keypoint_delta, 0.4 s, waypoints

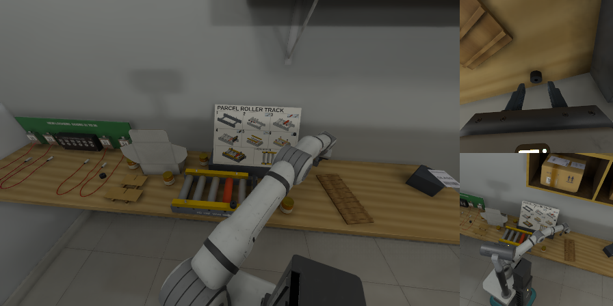R 475 640 745, 21 86 46, -92 1 40, 44. Base. Head -70 39. Camera 698, 0 63 78, 100 0 0

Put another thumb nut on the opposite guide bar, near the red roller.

R509538519501501500501501501 B500500500 E501500
